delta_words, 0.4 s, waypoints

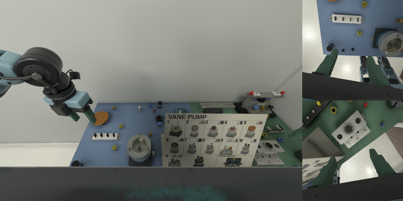R 576 391 171, 1 100 4, 90 0 -43, 70. L -246 333 229, 2 100 0, 99 -2 -16, 60. Base. Head 0 46. Camera 622, 0 72 70, 100 0 0

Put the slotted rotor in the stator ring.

R right 87 down 42 near 6 tipaway 1 cw 9 tipright 1 L left 80 up 28 away 2 ccw 9 tipleft 1 B500500500
